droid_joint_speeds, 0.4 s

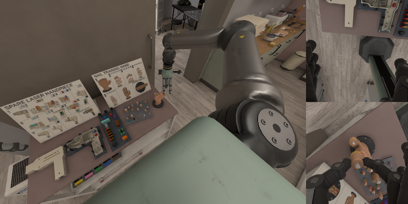R joints 109 58 -125 86 -73 13 -32, 529 -449 198, -4 2 -100, -85 52 5, 17, tips 0 -18 145, 23 79 145, 0 16 146, -23 79 145. L joints -16 135 23 123 -63 34 -123, 426 338 391, 0 0 -100, 0 -100 0, 126, tips 0 76 145, 23 -74 147, 0 -74 147, -23 -74 147. Torso joints 816. Base. Head -35 53. Camera 115 -43 744, 49 -34 -80, -57 -82 0

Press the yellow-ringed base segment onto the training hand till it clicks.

[-0.12, 0.00, -0.02, -0.09, 0.12, -0.01, -0.09, 0.98, 0.000, 0.000, 0.000, 0.000, 0.000, 0.000, 0.000, 0.000, 0.000, 0.000, 0.000, 0.000, 0.00, 0.00, 0.00, 0.01, 0.00, 0.00, 0.00, 0.00, 0.000, 0.000, 0.000, 0.000, 0.000, 0.000, 0.000, 0.000, 0.000, 0.000, 0.000, 0.000, 0.000, 0.000, 0.000, 0.000, 0.00, 0.00]
